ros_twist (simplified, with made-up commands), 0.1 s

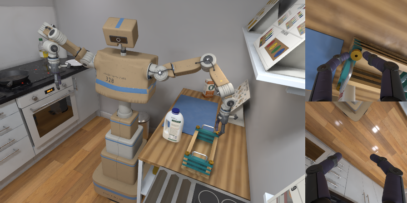R 294 -311 331, 1 0 -100, 80 61 0, 62, tips 0 -40 146, 0 39 147. L 85 711 130, 0 0 -100, 95 32 0, 28, tips 0 22 146, 0 -22 147. Base. Camera 1076 544 837, -83 -24 -50, -32 94 7

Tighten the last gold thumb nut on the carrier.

right_twist: {linear: {x: 0.000, y: 0.000, z: 0.000}, angular: {x: 0.00, y: 0.00, z: 0.00}}
right_gripper: {position: 0.062}
right_thumb: {thumb_x: 0.000, thumb_y: 0.000, thumb_z: 0.000}
right_index: {index_x: 0.000, index_y: 0.000, index_z: 0.000}
left_twist: {linear: {x: 0.001, y: -0.008, z: -0.007}, angular: {x: -0.01, y: 0.00, z: 1.54}}
left_gripper: {position: 0.022}
left_thumb: {thumb_x: 0.000, thumb_y: -0.041, thumb_z: 0.000}
left_index: {index_x: 0.000, index_y: 0.057, index_z: -0.009}
cmd_vel: {linear: {x: 0.000, y: 0.000}, angular: {z: 0.00}}
